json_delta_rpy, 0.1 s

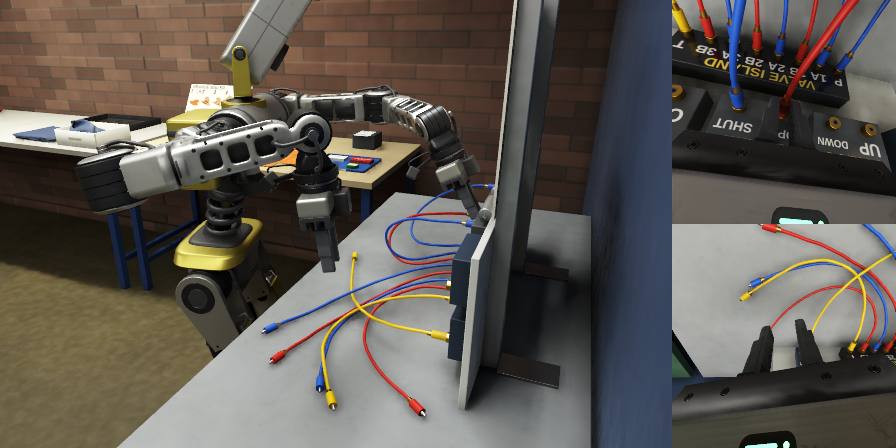R 312 -431 208, 14 0 -99, 0 100 0, 29. L 567 -99 178, 47 -13 -87, 26 96 0, 13. Base. Camera 446 -1173 569, -15 92 -37, 99 16 -1

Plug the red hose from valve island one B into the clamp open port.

{"left": {"grip": 0.00}}
